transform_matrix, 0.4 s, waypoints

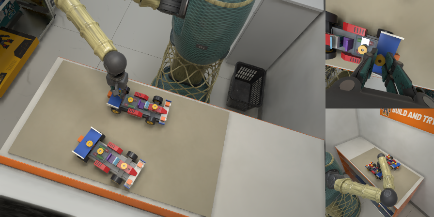R 561 -325 131, 0 0 -100, -3 -100 0, 23. Base. Camera 1020 -96 1083, -42 -1 -91, -26 96 11
matrix: 0.999 -0.033 0.004 0.561 -0.033 -0.999 0.003 -0.325 0.004 -0.003 -1.000 0.131; gripper: 0.023
base: 0.000 0.000 0.000

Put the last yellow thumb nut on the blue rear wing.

matrix: 1.000 -0.024 0.013 0.560 -0.024 -1.000 0.004 -0.325 0.012 -0.004 -1.000 0.125; gripper: 0.000
